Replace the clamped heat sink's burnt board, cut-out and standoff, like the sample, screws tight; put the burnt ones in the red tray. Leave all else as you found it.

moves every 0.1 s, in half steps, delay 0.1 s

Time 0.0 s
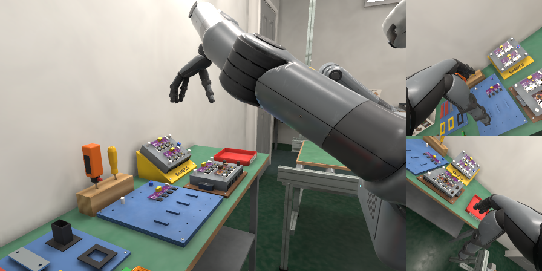C514 R598546497501600501410500544096t517487622i529606624m506607625r482607621e682555456 L491517441501600500590499457096t517513622i529394623m506393625r482393621e519498346

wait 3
Re503496496 Le496496497
hold
Re505492493 Le493490495
R499502498e506490490 L499502498e492488493
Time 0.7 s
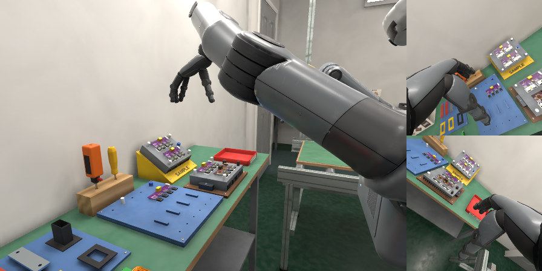C514 R598546497501600501410500544096t517487622i529606624m506607625r482607621e683554455 L491517441501600500590500457096t517513622i529394623m506393625r482393621e519497346

Re507488487 Le492486493
Re507488487 Le490486494
Re507486487 Le490484494
Re508484485 Le490482494
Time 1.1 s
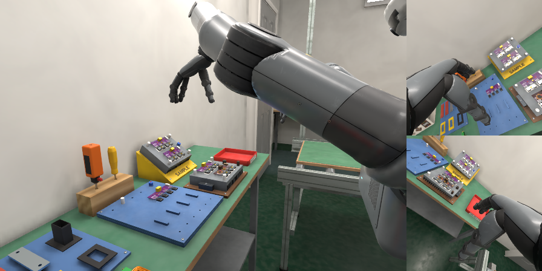C514 R598546497501600501410500544096t517487622i529606624m506607625r482607621e684552453 L491517441500600500590500457096t517513622i529394623m506393625r482393621e517494345

Re508482485 Le490480494
Re508478482 Le490478494
Re510476481 Le490478494
Re508476480 L500502500e490476494
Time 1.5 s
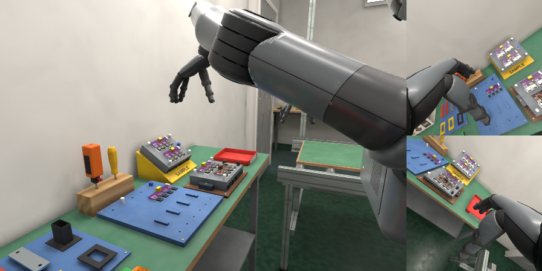C514 R598546497501600501410500544096t517487622i529606624m506607625r482607621e685547450 L491517441500600500590499457096t517513622i529394623m506393625r482393621e515490343

Re508474480 Le490474494
Re509472479 Le490474494
Re509472479 Le490476494
R501500497e508470480 Le491476496
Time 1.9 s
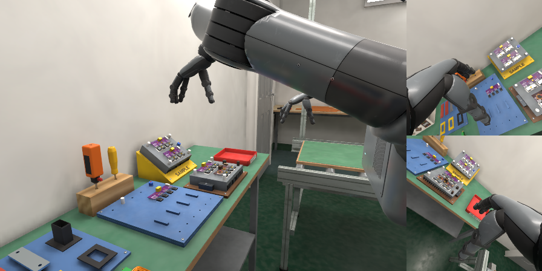C514 R598546497501600500410500544096t517487622i529606623m506607625r482607621e687542446 L491517441500600500590500457096t517513622i529394623m506393625r482393621e512484342

Re508470480 Le491476496
Re506470481 Le491474496
Re506468481 Le491472496
Re506464481 Le491472496
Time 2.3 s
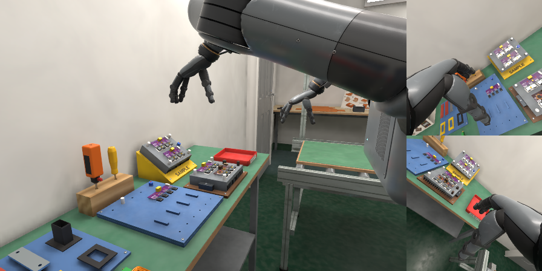C514 R598546497501600500410501544096t517487622i529606623m506607625r482607621e688535442 L491517441500600500590500457096t517513622i529394623m506393625r482393621e511479341

Re506464481 Le492472498
Re507462483 Le492472498
R499500498e505464484 Le495474498
Re503464485 Le495474498
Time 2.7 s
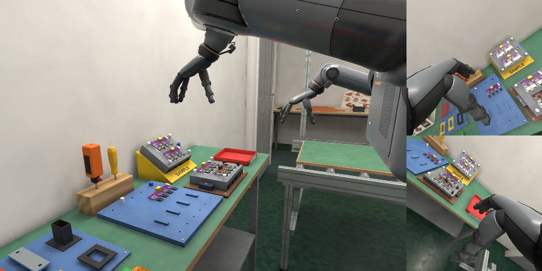C514 R599546497501600500410501544096t517487622i529606623m506607625r482607621e689527438 L491517441500600500590500457096t517513622i529394623m506393625r482393621e509473341

Re503464485 Le495474498
R500498500e503464485 Le495472498
Re502462487 Le496472500
Re502462487 L500498500e496472500
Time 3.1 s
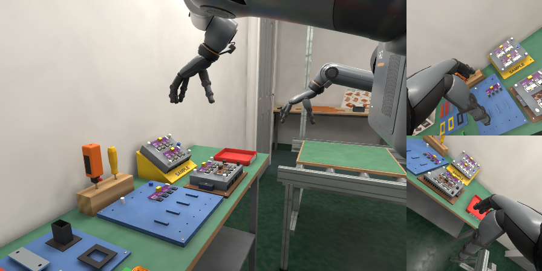C514 R598546497501600500410501544096t517487622i529606623m506607625r482607621e690519435 L491517441500600500590499457096t517513622i529394623m506393625r482393621e508467341

Re501466488 Le496476500
Re502472490 Le496480500
R499498498501500502500e501476493 Le498482501
Re501478493 Le498484501
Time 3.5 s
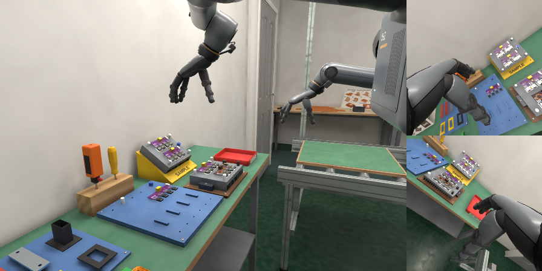C514 R598546497501600501410501544096t517487622i529606623m506607625r482607621e690512433 L491517441500600500590500457096t517513622i529394623m506393625r482393621e507462341

Re500480496 Le498484501
Re498482496 Le498486501
Re499486498 Le498490501
Re499488498 Le498490501
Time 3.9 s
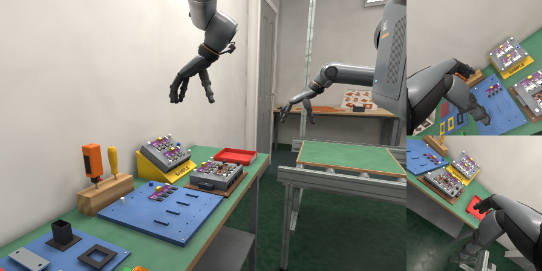C514 R598546497500600501410500544096t517487622i529606623m506607625r482607621e690507431 L491517441501600500590499457096t517513622i529394623m506393625r482393621e506459341

L499498498
Re499492498 Le500494500
hold
hold
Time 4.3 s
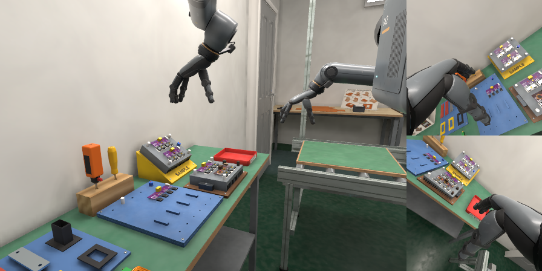C514 R598546497500600501410500544096t517487622i529606623m506607625r482607621e690505431 L491517441500600500590500457096t517513622i529394623m506393625r482393621e506457341

hold
hold
B500500499
B500500493
B500500483
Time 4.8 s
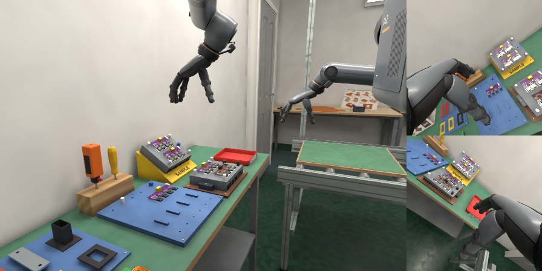C514 R599546497500600501410500544096t517487622i529606623m506607625r482607621e690505431 L491517441500600500590500457096t517513622i529394623m506393625r482393621e506457342

B500500471
R503500501 L504500503 B500500461
L505500504 B500500452
L504498503 B500500445
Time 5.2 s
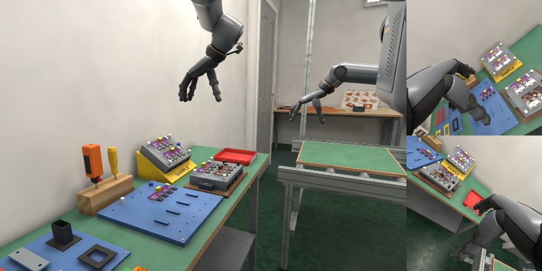C514 R612546498501600501414500552096t517487622i529606623m506607625r482607621e695505425 L500517452501600500586499449096t517513622i529394623m506393625r482393621e506457350

R503498501 L503498501 B500500438
B500500433
B500500427
R502500499 B500500422
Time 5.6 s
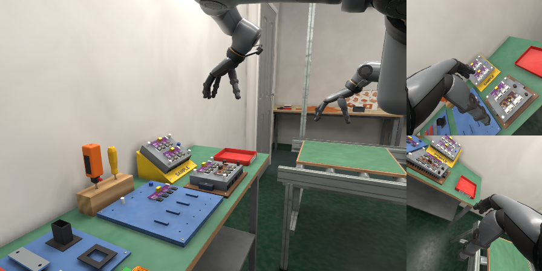C514 R639546496501600501426500567096t517487622i529606623m506607625r482607621e707505410 L521517473500600500575499433096t517513622i529394623m506393625r482393621e507457370

B500500419
R502500499500502500500 B500500417
B500500418
B500500419
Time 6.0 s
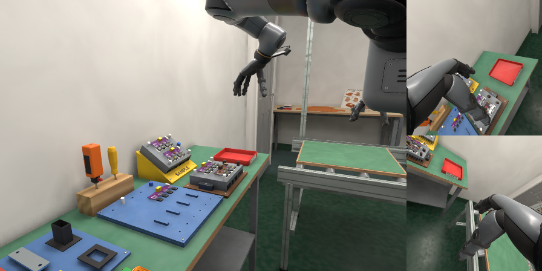C514 R673546487501600500445500583096t517487622i529606623m506607625r482607621e718505387 L552517492500600500557499418096t517513622i529394623m506393625r482393621e514457395

B500500421
B500500425
B500500430
B500500437
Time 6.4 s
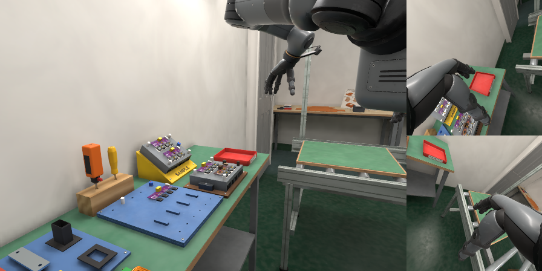C514 R702546470501600500465500594096t517487622i529606623m506607625r482607621e723505362 L586517503500600500536500407096t517513622i529394623m506393625r482393621e527457418

B500500443
R497498499 B500500451
B500500461
B500500471
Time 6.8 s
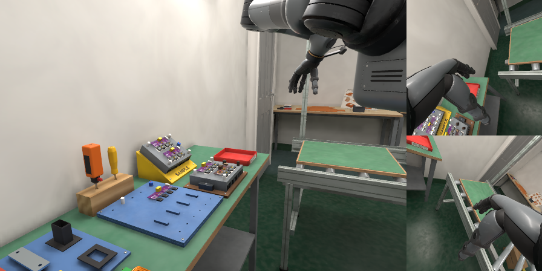C514 R720546454501600500481500598096t517487622i529606623m506607625r482607621e722505343 L611517506500600500520500402096t517513622i529394623m506393625r482393621e539457433

R496500502500498500500 L496500500 B500500480
B500500490
L496500500 B501500500
R498498501 B504500511
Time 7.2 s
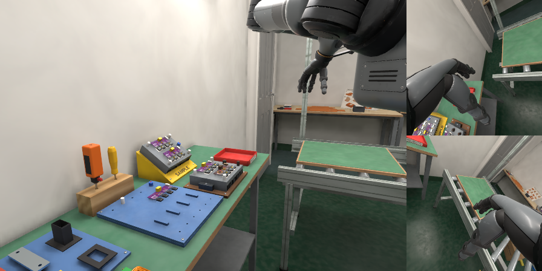C514 R724546449501600500485500599096t517487622i529606623m506607625r482607621e722505336 L618517506500600500515500401096t517513622i529394623m506393625r482393621e544457438

B507500523
R497500504 B511500535
R497500506 L494502506 B514501545
L493502504 B517501553
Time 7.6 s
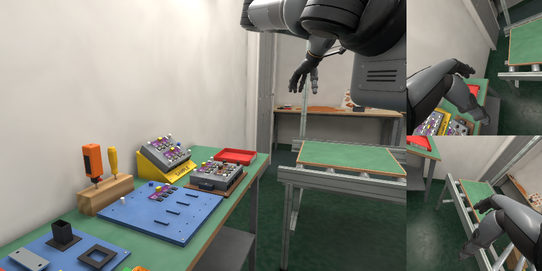C514 R717546460500600500478500598096t517487622i529606623m506607625r482607621e722505345 L607516509500600500523500403096t517513622i529394623m506393625r482393621e539457436

R495500503 B520501560
B522501566
B524502573
L497500499 B525502577
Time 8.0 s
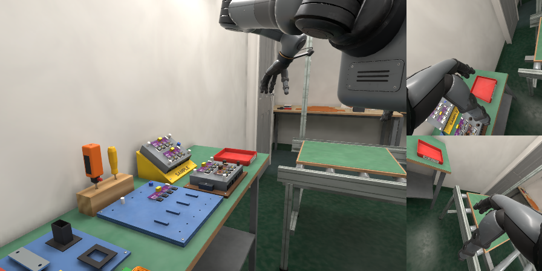C514 R693546486501600500460500592096t517487622i529606623m506607625r482607621e720505372 L575517513500600500540500408096t517513622i529394623m506393625r482393621e524457429

B527502579
R496498500 L496500500 B526502578
B526502579
B526502578
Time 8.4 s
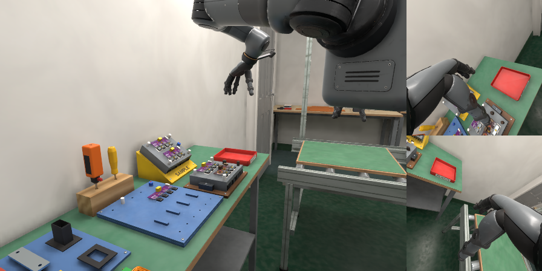C514 R656546511501600500440500580096t517487622i529606623m506607625r482607621e710505407 L535517510500600500561499421096t517513622i529394623m506393625r482393621e505457416

B525502573
B523502568
B521502562
B518501553
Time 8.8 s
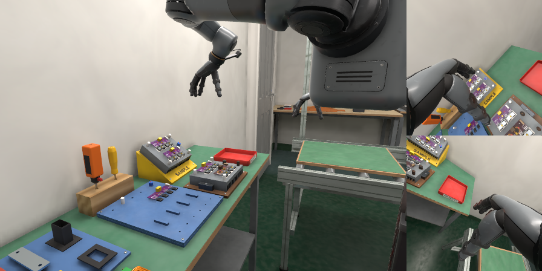C514 R617546526501600500424500565096t517487622i529606623m506607625r482607621e693505437 L500517499501600500577499436096t517513622i529394623m506393625r482393621e491457400

R504500498 L504498498 B515501544
B512501536
R506500499 B509501527
L503498501 B505501516
